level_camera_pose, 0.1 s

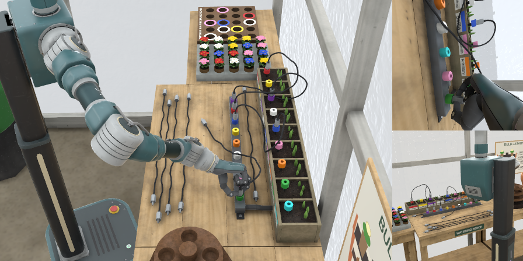R 105 1139 965, 36 77 -53, 87 -8 48, 3, tips 16 33 107, 19 57 110, 7 45 64, -10 42 57, -22 42 51. Base. Camera 1192, -2 67 74, 100 3 0
R526785491536577447587492548003t500500500i500500500m500500500r500500500l500500500 B500500500

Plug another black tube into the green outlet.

R526784492537577447587492548011t501493500i499510498m500499508r500498509l501498505
